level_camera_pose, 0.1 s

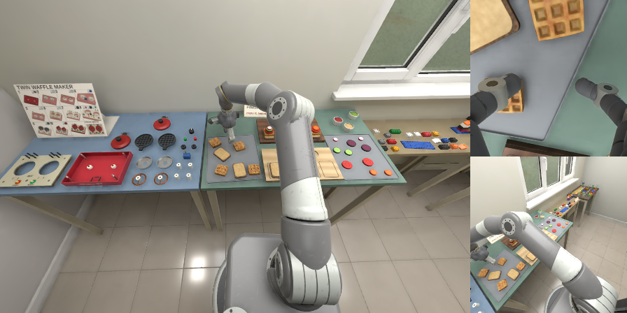R -42 725 713, -1 100 2, -33 -2 94, 63, tips 0 -44 169, 30 118 163, 0 42 171, -30 125 157. Base. Camera 778, 0 79 61, 100 0 0
R490681428499600502467498594063t500500500i500500500m500500500r500500500 B500500500

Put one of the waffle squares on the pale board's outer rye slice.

R490681428499600502467498595063i500503497
